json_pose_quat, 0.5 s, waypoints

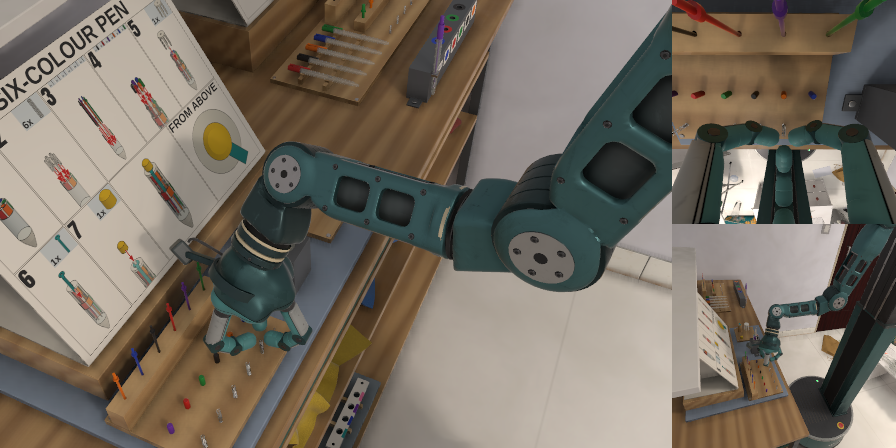R 447 39 52, 0 0 -100, -44 -90 0, 13, tips 0 -15 136, 13 7 136, -12 7 136. Base. Camera 146 419 760, 32 -61 -73, -89 -46 0
{"arm": {"position": [0.447, 0.039, 0.052], "rotation": [0.001, -0.974, 0.226, -0.001], "gripper": 0.013, "thumb": [0.000, -0.015, 0.136], "index": [0.013, 0.007, 0.136], "middle": [-0.012, 0.007, 0.136]}, "base": [0.000, 0.000, 0.000]}

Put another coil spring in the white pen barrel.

{"arm": {"position": [0.447, 0.039, 0.037], "gripper": 0.012}}
